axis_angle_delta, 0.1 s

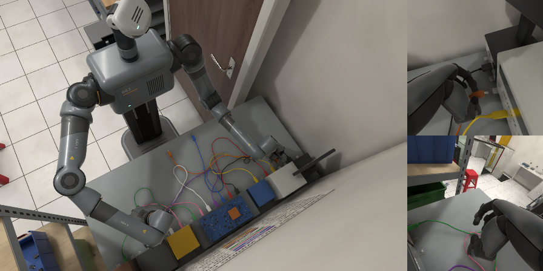R 530 -281 125, 16 -20 -97, -91 -41 -6, 10, tips 17 28 107, 26 65 109, 6 44 75, -13 40 66. L 603 441 43, 33 -16 -93, 21 -95 24, 0, tips 17 -35 108, 25 -57 110, 6 -46 62, -14 -43 55. Base. Camera 674 -149 1342, -26 25 -93, 53 84 7

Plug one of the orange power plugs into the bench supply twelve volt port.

right position: 0.0 0.0 0.0; thumb: 0.0 0.0 0.0; index: 0.0 0.0 0.0; middle: 0.0 0.0 0.0; ring: 0.0 0.1 0.0
left position: 0.0 0.0 0.0; rotation: 0.51 0.20 -0.84 0.1; thumb: 0.4 -1.3 -0.7; index: -0.1 1.4 -1.0; middle: 0.0 0.1 0.1; ring: 0.0 0.0 0.1
